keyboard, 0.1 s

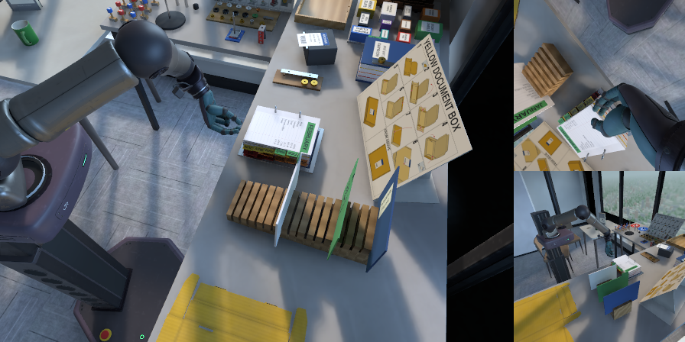R -75 781 663, 93 25 -28, -32 91 -27, 11, tips 15 34 124, 24 60 125, 6 59 125, -10 40 66, -21 39 59. Base. Camera 882, -1 84 54, 100 2 0

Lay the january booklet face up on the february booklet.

> d6 r19 s3 k1 q5 l1 x5 thumb 0 6 -2 index -1 -3 -1 middle 0 -3 -1 ring 0 0 -2
